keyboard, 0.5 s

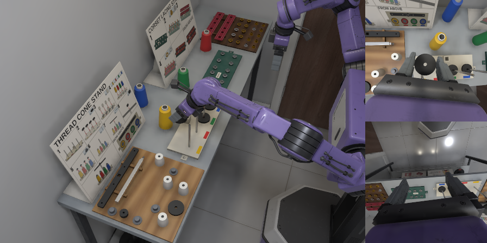R 356 872 1095, 0 100 0, -29 0 -96, 94. L -20 957 891, -46 84 30, 55 0 83, 53. Base. Camera 1131, 0 75 66, 100 0 0

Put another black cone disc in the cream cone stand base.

L> d46 f4 w35 e1 x5
